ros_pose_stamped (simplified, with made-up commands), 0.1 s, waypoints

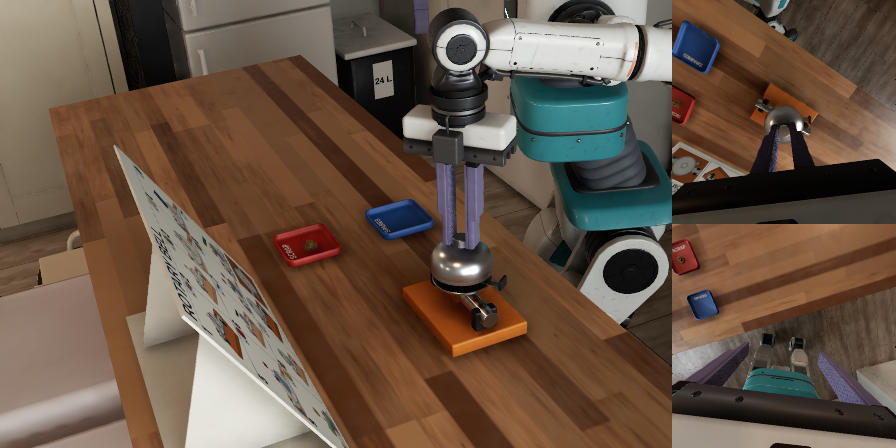R 304 19 1166, 0 0 -100, 0 -100 0, 128. L 267 583 1043, 0 0 -100, -91 42 0, 20. Base. Camera 310 1528 1616, 11 -86 -50, -99 -7 -9
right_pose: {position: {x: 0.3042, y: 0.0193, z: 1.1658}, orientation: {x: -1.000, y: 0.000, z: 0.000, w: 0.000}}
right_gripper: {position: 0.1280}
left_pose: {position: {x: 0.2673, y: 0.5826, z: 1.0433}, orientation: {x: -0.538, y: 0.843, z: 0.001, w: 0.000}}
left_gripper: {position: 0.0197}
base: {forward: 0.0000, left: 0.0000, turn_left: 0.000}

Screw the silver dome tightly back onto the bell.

right_pose: {position: {x: 0.3041, y: 0.0199, z: 1.1657}, orientation: {x: -1.000, y: 0.000, z: 0.000, w: 0.000}}
left_pose: {position: {x: 0.2673, y: 0.5826, z: 1.0423}, orientation: {x: -0.207, y: 0.978, z: 0.000, w: 0.001}}
left_gripper: {position: 0.0000}
base: {forward: -0.0001, left: 0.0000, turn_left: 0.000}
